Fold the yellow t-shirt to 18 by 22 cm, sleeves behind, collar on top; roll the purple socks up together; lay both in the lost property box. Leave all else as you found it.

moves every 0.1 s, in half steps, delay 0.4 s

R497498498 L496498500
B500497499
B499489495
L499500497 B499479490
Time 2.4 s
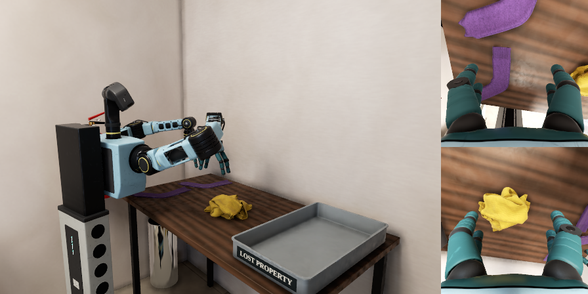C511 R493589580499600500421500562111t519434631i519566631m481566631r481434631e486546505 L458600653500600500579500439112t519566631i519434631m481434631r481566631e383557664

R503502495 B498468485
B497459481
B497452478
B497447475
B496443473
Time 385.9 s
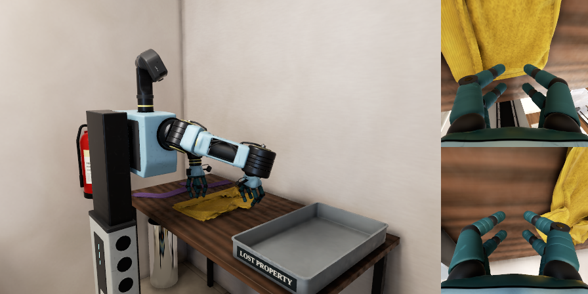C511 R535622568504597522434486574027t518478631i519522631m481522631r481479631e529557480 L473621583507597478564479426028t519522631i519478631m481478631r481522631e421563654

R503504539498522503500t500503499i500495499m500495499r500505499 L511508449502500505500
R504508546498526503500t500499501i500502501m500501501r500498501 L514512443502500505500
R504510550498528503500r500499501 L513514441502500505500
R503514552496530502500m500502501 L513518441502500505500
R501518556496532502500 L512522442502500508500
R498522556496534502500 L512526447503500506500
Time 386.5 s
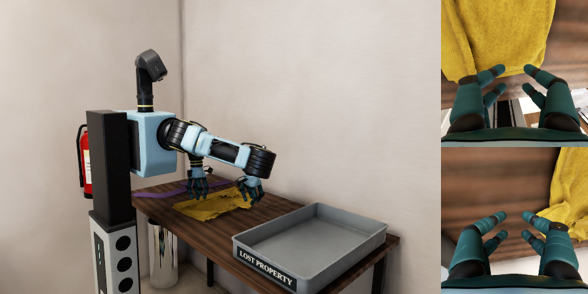C511 R535622572504598521441486580023t519480630i519519631m481520630r481480630e531558485 L475621577505598479564481426028t519522631i519478631m481478631r481522631e426565650

R497526558499534502500 L510528450505502507500
R496530555499532502500 L509532457506502506500
R495534550500528500500 L506534462506502506500
R494530538498522499500 L504528472505500503500
R493522528500516500500 L501522482505500503500
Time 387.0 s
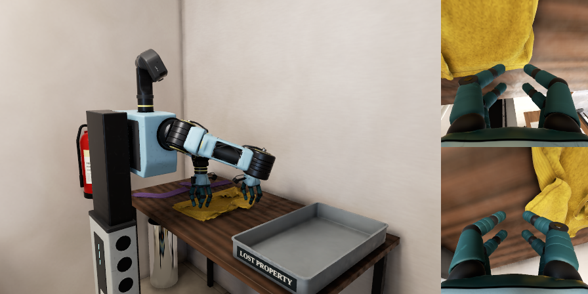C511 R536626584506598516461487591025t518479631i519521631m481520631r481479631e532563499 L478626565499598481565486425028t519522631i519478631m481478631r481522631e437568639

R494512515
R496504507501504498500
hold
hold
hold
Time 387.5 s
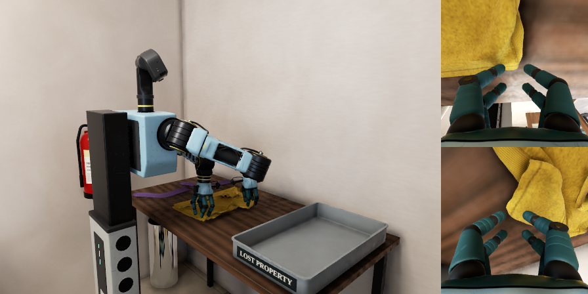C511 R536633594508599513481488597025t518479631i519521631m481521631r481479631e530568510 L480633557494599485565493424028t519522631i519478631m481478631r481522631e443571630

R499504497 L497504501
R503508495 L499510502
R505512491 L499514502
R505512491e501496494 L499514502
L498510499498500499500
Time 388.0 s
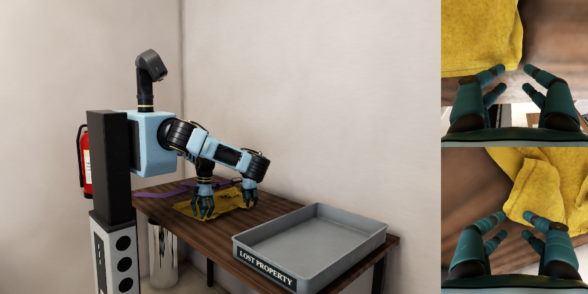C511 R535634595509599514482488598025t518479631i519521631m481521631r481479631e530569511 L480633557494599486565493424028t519522631i519478631m481478631r481522631e444571629

hold
hold
hold
hold
hold
